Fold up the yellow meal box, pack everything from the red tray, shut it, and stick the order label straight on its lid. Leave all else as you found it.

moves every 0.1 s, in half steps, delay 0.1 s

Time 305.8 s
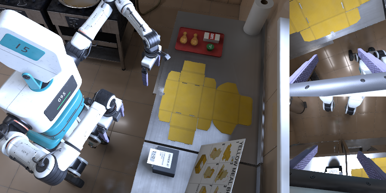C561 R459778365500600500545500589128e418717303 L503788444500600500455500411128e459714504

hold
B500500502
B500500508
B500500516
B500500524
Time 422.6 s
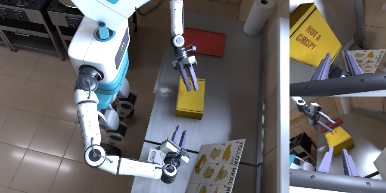C561 R534796366532535588569555453029e439758324 L559799426534561429549424458039e530716537

R426514435535520534500 L518496519526526474500e482452481
R456508464520510520500 L512498511516516486500e492478492
R488502491507502506500 Le503510511
Le509530521
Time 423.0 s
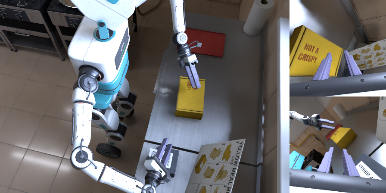C561 R521797354537524590551575459029e432757324 L562798429534565432529424441039e528710535

Le509538527
Le509542527
Le509548529
R500500500 Le508550525
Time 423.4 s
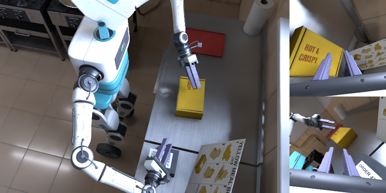C561 R521798355537523590551576459029e432757324 L563799430534566432529424441039e530718540

L500500500e507556527
Le506560524
Le504562524
R491502494503502505500 L501500502504504499497e502548515
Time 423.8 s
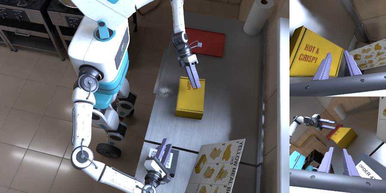C561 R521798355537523590551576459029e432757324 L562799430534566433529425441039e531730546

R461508467518510519500 L507502514518516494500e500498500
R433516441533518533500 L512502524533526492500
R419520429537522539500 L514500526539530492500
R420520427537522539500 L513502530543532495494
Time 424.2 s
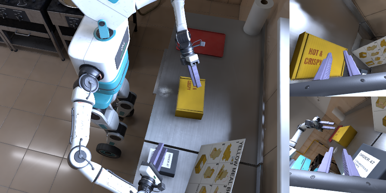C561 R511800346542516589533589469029e426756324 L564799433528575440517435426036e532728544

R421520430537522539500 L512502534544532497500
R430528436536522536500 L512500532543532495497
R453562459526516526500 L512502532543532495500
R477584486515508514500 L511500530538528496500
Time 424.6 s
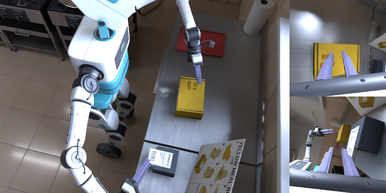C561 R495806331554506584502600492029e425761325 L567799441519591462494462408027e533723535

R496556501507502506500 L508500517521516497500
R501518504 L503500505506506500500
hold
hold
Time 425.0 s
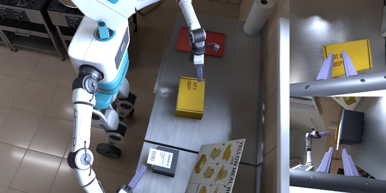C561 R493816330556503583498600497029e428767326 L568799444516595473484476404027e533722532

hold
R503500503
R513500520
R525500538500500500485
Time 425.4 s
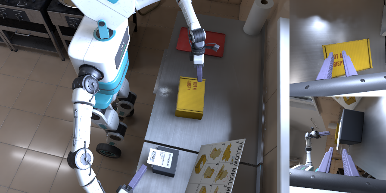C561 R494816330556504583498600497029e428767326 L568799444516595473484476404027e533722532

R527500540
R521500530500500500471
R511500515
hold
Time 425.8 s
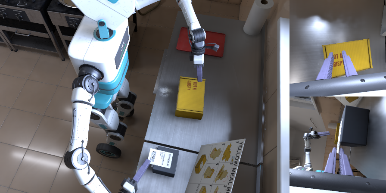C561 R499816338555504583498600497000e425763325 L568799444516595473484475404027e533722532

hold
R501498504
R494486509
R484470514
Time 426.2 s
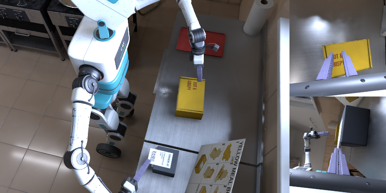C561 R499816338556504583498600497000e425763325 L568799444516595473484475404027e533722532

R489448526
R503432542
R521436563
R536452578499498502500
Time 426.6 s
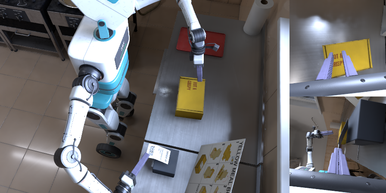C561 R498804346556504583498600497000e415749325 L568799444516595473484475404027e533722532

R551476590498496501500
R560496596
R563504597498496499500
R565504598498496501500
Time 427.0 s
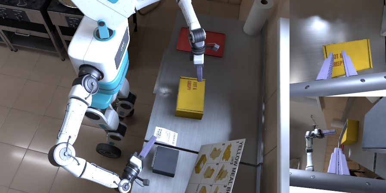C561 R509799367554506584497600495000e416750324 L568799444516595473484476404027e533722532

R565504600498496501500
R565504600
R565504598498498501500e554536500
R565504598496498501500
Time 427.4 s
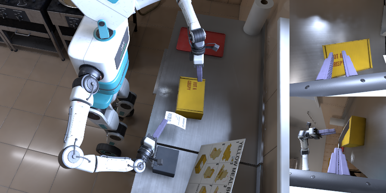C561 R522800386552507585497600494000e423756324 L568799444516595473484476404027e533722532

R565504598496498501500
R563506599498496501500
R565506600498496499500
R561506592498498501500
